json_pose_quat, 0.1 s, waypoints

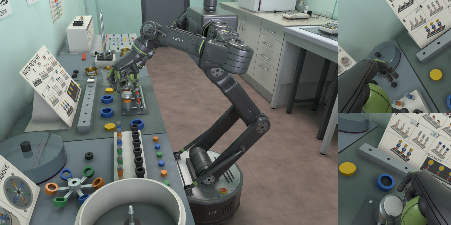R 439 104 871, 2 23 -97, 100 -2 2, 32, tips 16 15 108, 16 81 108, 6 44 70, -10 41 60, -22 40 56. L 443 352 1014, 0 0 -100, -100 1 0, 62, tips 15 -8 124, 24 -85 126, 6 -86 125, -10 -40 66, -22 -39 59. Base. Camera 456 1321 1409, -16 -87 -47, -98 18 1
{"right": {"position": [0.439, 0.104, 0.871], "rotation": [0.074, -0.708, -0.696, -0.089], "gripper": 0.032, "thumb": [0.016, 0.015, 0.108], "index": [0.016, 0.081, 0.108], "middle": [0.006, 0.044, 0.070], "ring": [-0.010, 0.041, 0.060], "little": [-0.022, 0.040, 0.056]}, "left": {"position": [0.443, 0.352, 1.014], "rotation": [0.001, 0.703, -0.711, 0.000], "gripper": 0.062, "thumb": [0.015, -0.008, 0.124], "index": [0.024, -0.085, 0.126], "middle": [0.006, -0.086, 0.125], "ring": [-0.010, -0.040, 0.066], "little": [-0.022, -0.039, 0.059]}, "base": [0.000, 0.000, 0.000]}

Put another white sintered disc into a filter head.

{"right": {"position": [0.438, 0.104, 0.866], "rotation": [0.073, -0.708, -0.697, -0.087], "gripper": 0.037, "thumb": [0.014, 0.010, 0.110], "index": [0.015, 0.080, 0.108], "middle": [0.006, 0.044, 0.073], "ring": [-0.010, 0.039, 0.063], "little": [-0.021, 0.040, 0.057]}, "left": {"rotation": [0.001, 0.702, -0.713, -0.007], "middle": [0.006, -0.085, 0.125], "ring": [-0.010, -0.040, 0.065], "little": [-0.021, -0.039, 0.058]}, "base": [0.000, 0.000, -0.001]}
